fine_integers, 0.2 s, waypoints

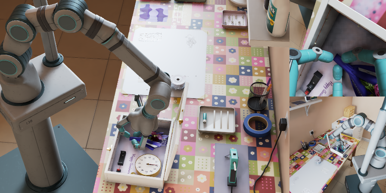R 395 256 10, -30 -27 -91, 69 60 -41, 22, tips 0 -21 160, 17 10 160, -18 10 160. Camera 1428 -436 1520, -56 42 -71, 62 78 -3
39548,25573,1018,-12030,-26610,5691,2155,0,-2123,15995,1719,963,15961,-1823,999,15975

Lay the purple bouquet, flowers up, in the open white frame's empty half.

39520,25598,976,-12032,-26618,5666,2964,0,-2444,16025,2154,1276,16083,-2142,1242,16063
